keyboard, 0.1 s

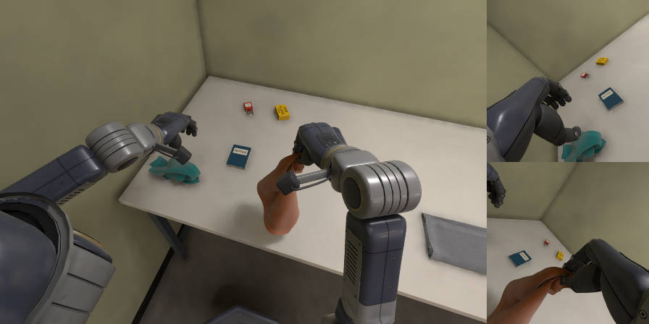R 124 406 333, -6 93 36, -13 -37 92, 0, tips 14 38 126, 22 53 126, 4 52 126, -12 47 122, -28 49 109. L -147 466 425, 10 95 29, -30 31 -90, 49, tips 14 -15 124, 21 -79 126, 4 -79 125, -13 -79 122, -27 -82 109. Base. Head 18 52. Camera 738, 0 79 61, 100 0 0

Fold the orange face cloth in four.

R> d5 r10 s6 k1 e2
